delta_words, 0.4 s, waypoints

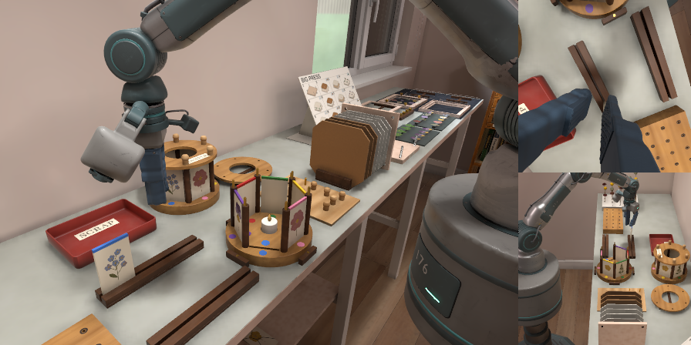R -182 310 547, 1 100 1, 14 1 -99, 18. Base. Camera 496, 1 43 90, 100 -2 0

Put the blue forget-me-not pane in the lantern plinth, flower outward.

R left 56 down 19 near 41 ccw 32 B500500500
